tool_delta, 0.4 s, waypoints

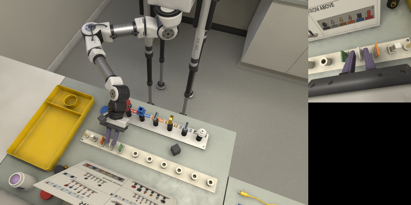R -200 844 299, -24 74 -63, -94 0 35, 22. Base. Camera 903, -1 86 50, 100 1 0

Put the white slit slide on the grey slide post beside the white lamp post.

R500499507499500500494 B500500500
